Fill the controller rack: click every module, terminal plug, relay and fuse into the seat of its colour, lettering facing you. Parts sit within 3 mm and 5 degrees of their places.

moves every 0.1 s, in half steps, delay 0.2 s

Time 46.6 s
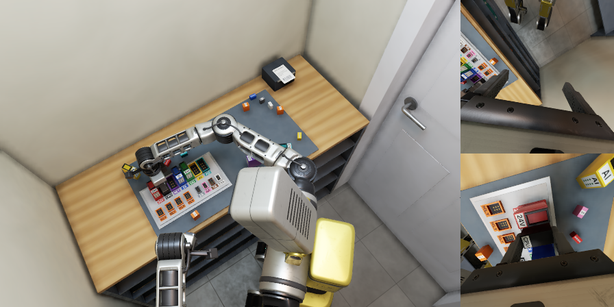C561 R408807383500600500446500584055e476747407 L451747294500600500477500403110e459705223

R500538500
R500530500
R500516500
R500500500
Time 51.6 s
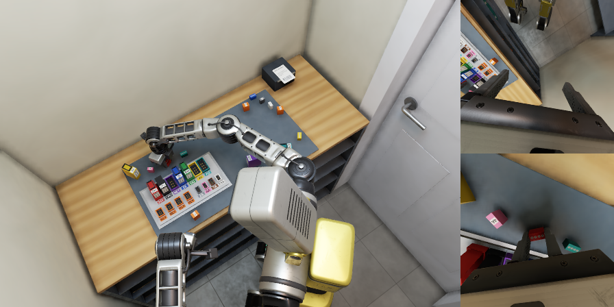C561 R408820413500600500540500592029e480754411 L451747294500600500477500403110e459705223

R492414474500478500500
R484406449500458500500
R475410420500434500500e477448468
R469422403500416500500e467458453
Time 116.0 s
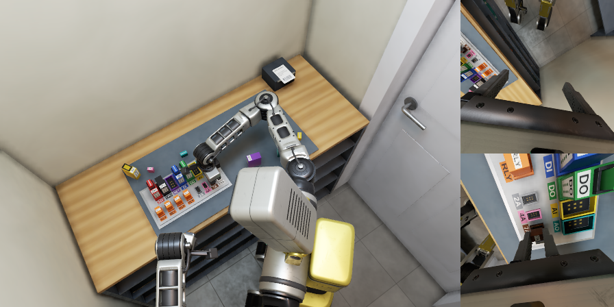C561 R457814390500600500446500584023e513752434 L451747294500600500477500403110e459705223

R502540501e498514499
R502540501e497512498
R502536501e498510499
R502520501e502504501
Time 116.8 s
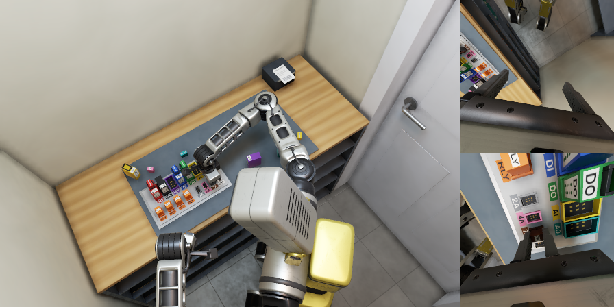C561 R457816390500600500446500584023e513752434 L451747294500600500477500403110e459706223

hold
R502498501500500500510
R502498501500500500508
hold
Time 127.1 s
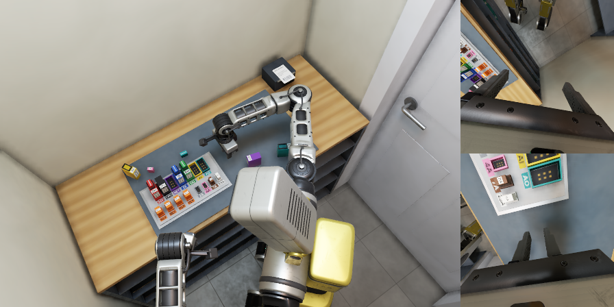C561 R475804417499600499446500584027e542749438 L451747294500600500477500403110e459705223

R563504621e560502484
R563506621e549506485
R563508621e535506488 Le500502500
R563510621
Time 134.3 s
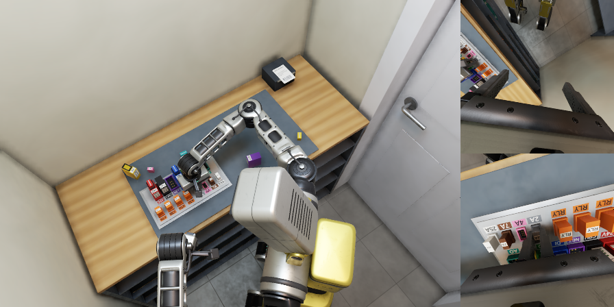C561 R443816381499600500416500446012e498753427 L452747294500600500477500403110e459705223

R500498500
hold
hold
hold
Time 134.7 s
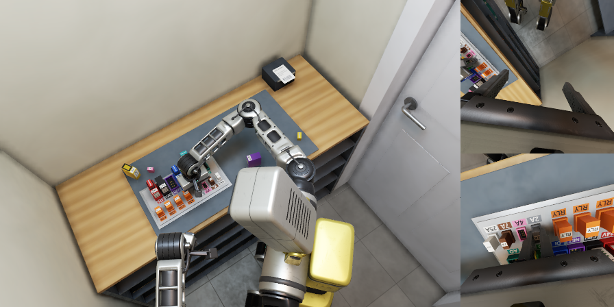C561 R443816381500600500416500446012e498753427 L451747294500600500477500403110e459706223

R498496499500502500510
R500496500500502500508
hold
hold
R500502500
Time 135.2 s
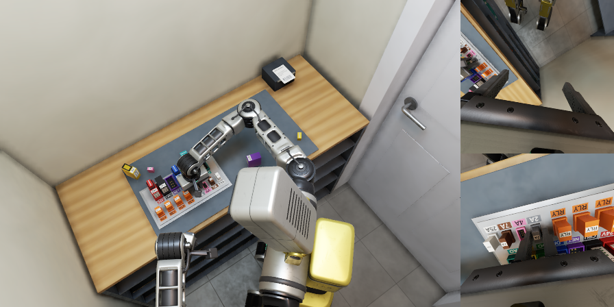C561 R443816381500600500416500446020e498753427 L451747294500600500477500403110e459706223

hold
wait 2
R504472498
R505440496
R508414495
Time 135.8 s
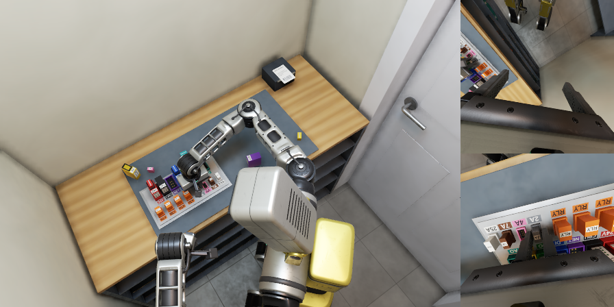C561 R443816381500600500416500446020e498753427 L451747294500600500477500403110e459706223

R513404494
R516402493e504454500
R514410492
R510430494
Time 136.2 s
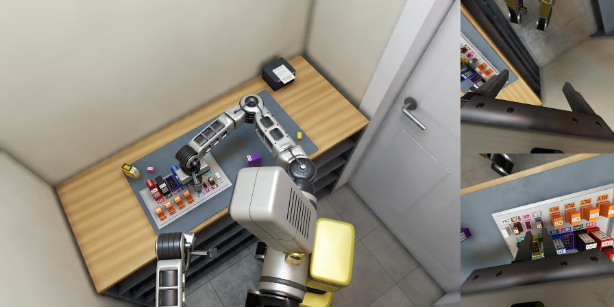C561 R445797380500600500416500446020e499747428 L451747294500600500477500403110e459706223

R505450496
R503476499
R501494498
R500500500
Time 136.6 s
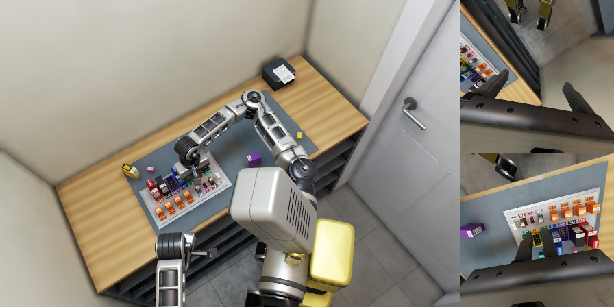C561 R447783379500600500416500446020e499740427 L451747294500600500477500403110e459706224

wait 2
B499500496
B499500490
B500500483
B500500476
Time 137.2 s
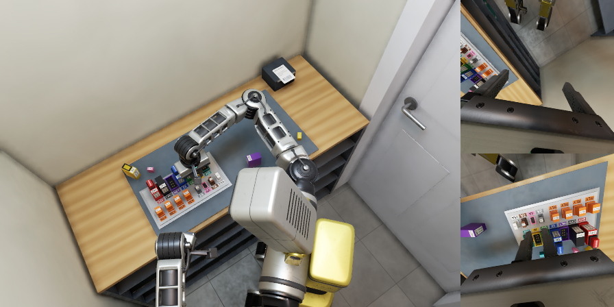C561 R448783379500600500415500447020e500740427 L451747295500600500476500403110e459706224

R499500502 B500500468
B500500461
R502500501 L501500503 B500500455
B500500449
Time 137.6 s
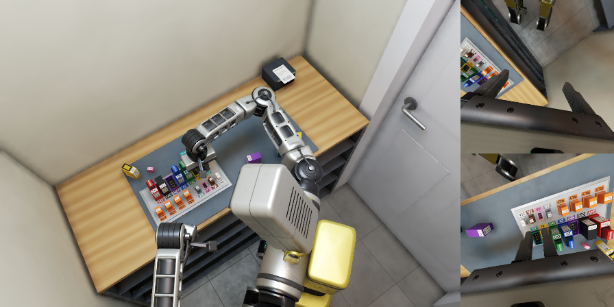C561 R454783386500600500411500454020e508740430 L451747301500600500469500405110e453706229

B500500443
R502500501 B500500438
B500500434
B500500429
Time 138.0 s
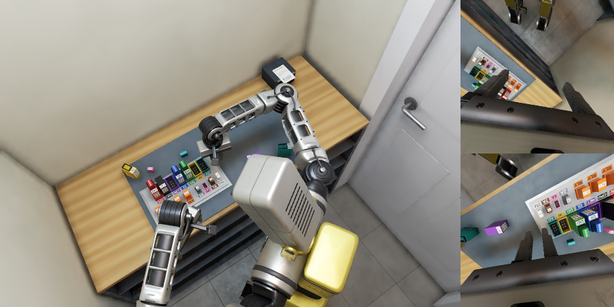C561 R468783398500600500405500469020e527740432 L451747315500600500454500411110e443706243

B500500425
B500500422
B500500419
B500500417
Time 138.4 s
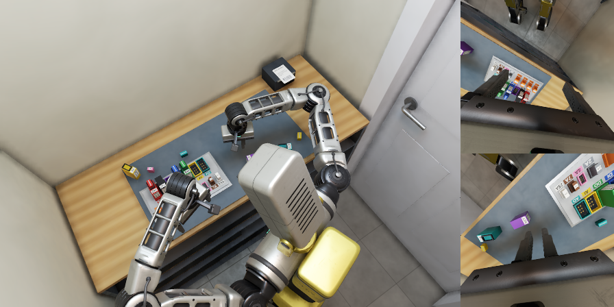C561 R489783411500600500401500490020e554740432 L455747333500600500436500423110e431706264

R502500501 B500500416
B500500415
B500500415
B500500415
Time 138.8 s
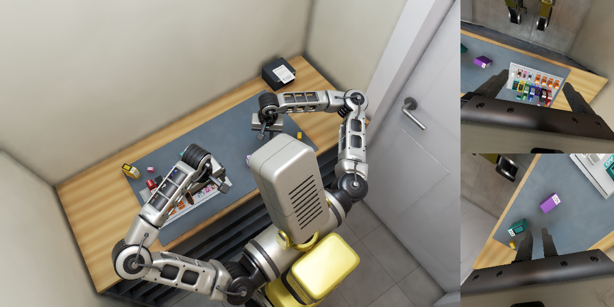C561 R517783419500600500401500515020e584740423 L464747352500600500419500441110e424706291

B500500416
B500500418
B500500420
B500500423
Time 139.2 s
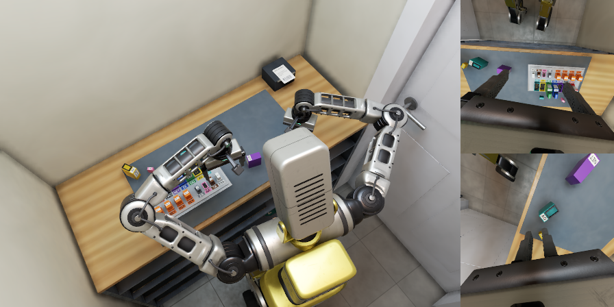C561 R549783420500600500409500542020e618740403 L480747371500600500406500466110e425706326

B500500427
B500500431
B500500436
R497500501 B500500441
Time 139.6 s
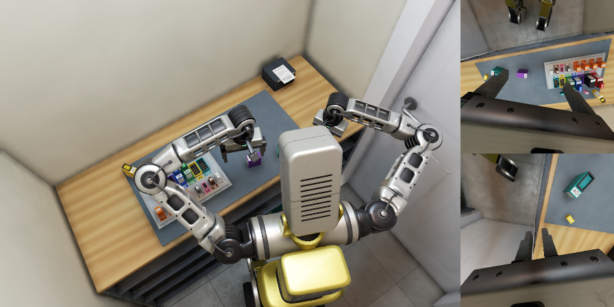C561 R571783415500600500419500559020e633740387 L494747381500600500401500485110e430706345

B500500446
B500500452
B500500458
B500500465
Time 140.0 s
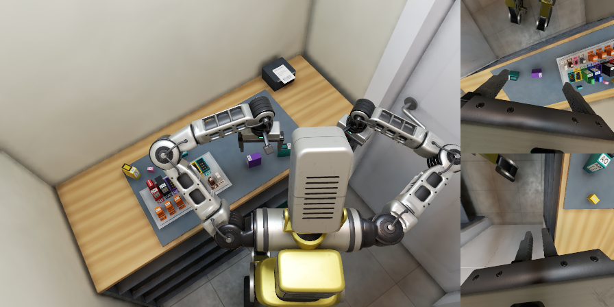C561 R589783408500600500430500572020e646740369 L507747387500600500400500503110e438706363

B500500472
L498500499 B500500479
B500500486
R497500501 B500500493
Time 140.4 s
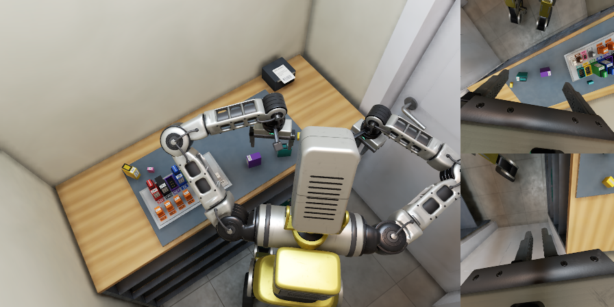C561 R599783402500600500438500578020e652740356 L515747389500600500401500513110e445706374

hold
hold
hold
hold
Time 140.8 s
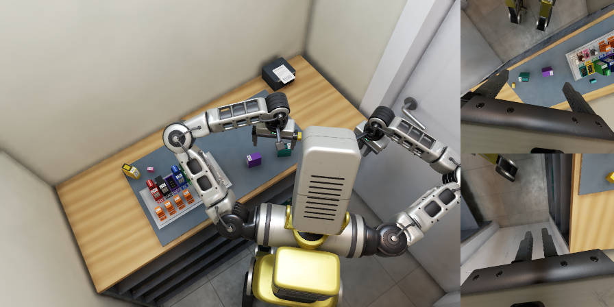C561 R600783401500600500439500579020e653740353 L516747389500600500401500514110e447706376

L491530511500492500500
L482560527500484500460
L467586548500470500500
L455598564500458500500e462546505
L447606571500454500500e461550503
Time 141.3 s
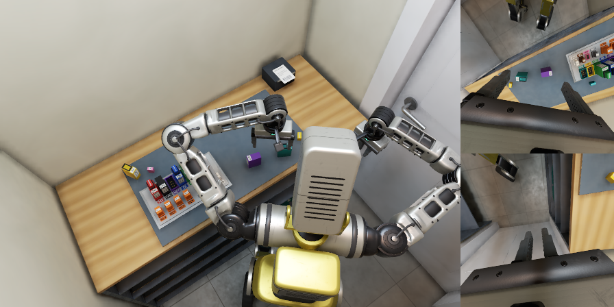C561 R600783401500600500439500579020e653740353 L515753392500600500400500509089e445709377

L450610568500456500500e469550505
L460616556502466501500e482548510
L472618539502476501500e486548512
L486608520e494544515
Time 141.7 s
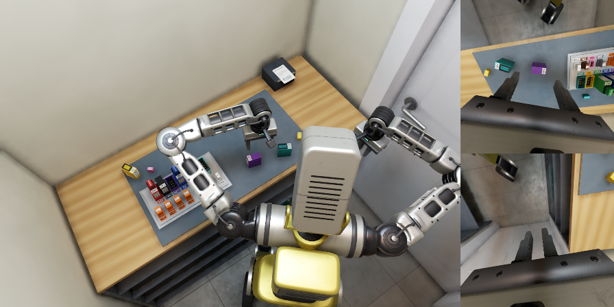C561 R600783401500600500439500579020e653740353 L504775406500600499403500477070e438720378

L496594507501496498500e501534514
L500564500
L500534500
L500512500
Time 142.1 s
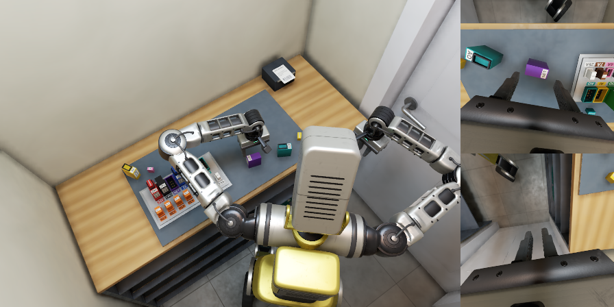C561 R600783401500600500439500579020e653740353 L500799411500600500406500466070e436729381

hold
hold
hold
L500500500
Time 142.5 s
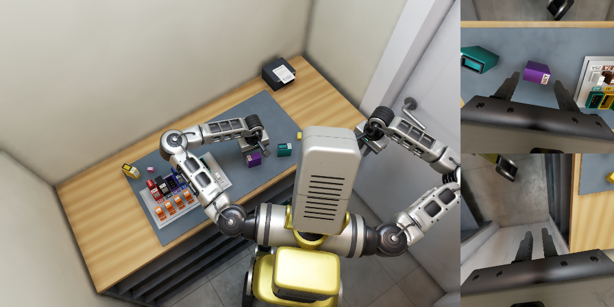C561 R600783401500600500439500579020e653740353 L500803411500600500406500466070e436730382

L500502500
L502512501499502502500
L502526501499504502500
L502534501
L501536498502502501500
L501526498
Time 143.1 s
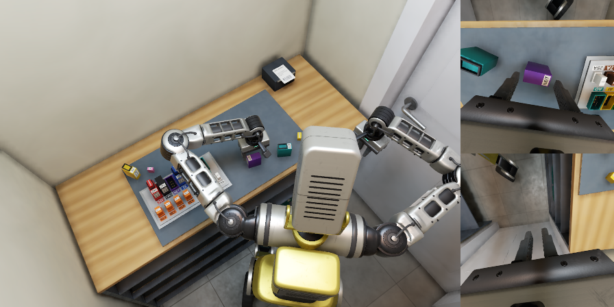C561 R600783401500600500439500579020e653740353 L501806411500600500405500468070e437731383

L500516500500500500476
L499508502
hold
hold
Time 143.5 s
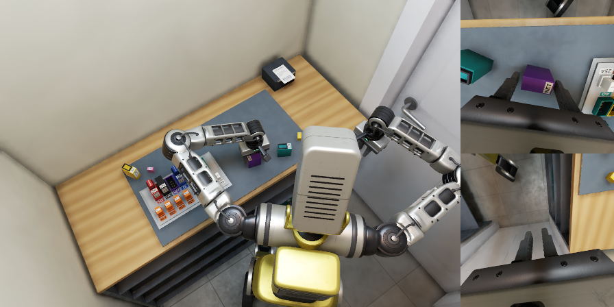C561 R600783401500600500439500579020e653740353 L501812411499600500405499468064e438734384

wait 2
L492474498500496500500
L480446495500490500500
L452432488501470498500
L422434479500450500500
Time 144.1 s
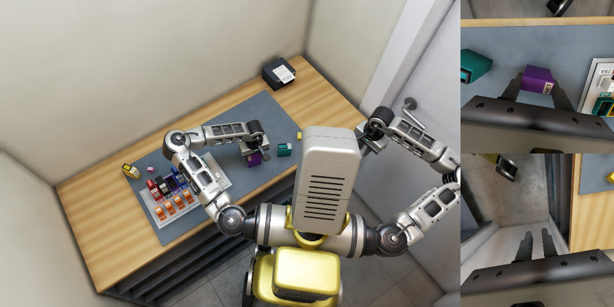C561 R600783401500600500439500579020e653740353 L499808411499600500406499466055e435732382

L395438473500436500500e421504409
L383444470500428500500
L378450467500424500500
L375454468499424502500
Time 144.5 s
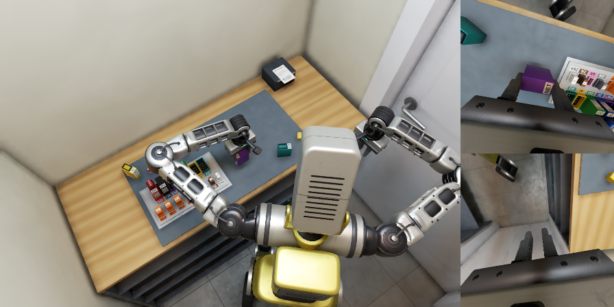C561 R600783401500600500439500579020e653740353 L485796407500600501421500439055e424732369

L374458470499424502500
L374462470499422502500
L375470468499422502500
L377478469499424502500
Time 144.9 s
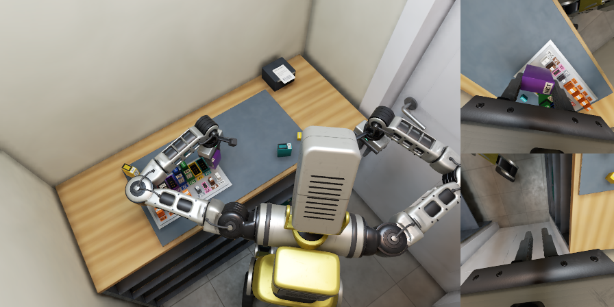C561 R600783401500600500439500579020e653740353 L459786400500600501465501406055e411744347

L381488469499426502500
L386498472499430502500e499528443
L403516475499440502500e499508443
L422530479499452502500e499496446
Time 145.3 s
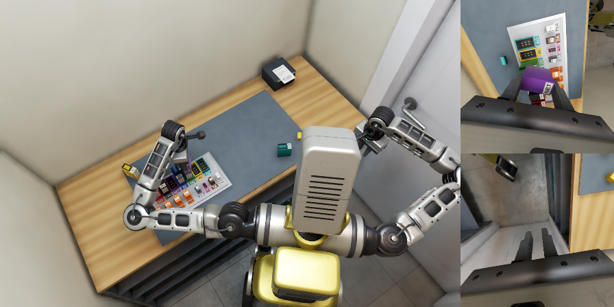C561 R600783401500600500439500579020e653739353 L430781392500600501526501404055e409758328

L449548488499470502500e500494456
L474562496500486500500e501492470
L491570499
L498568499
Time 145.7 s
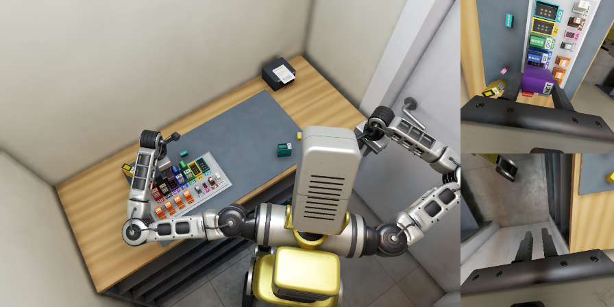C561 R600783401500600500439500579020e653739353 L417787388500600500553500415055e409757321

L500550500
L500532500
L502514501
hold
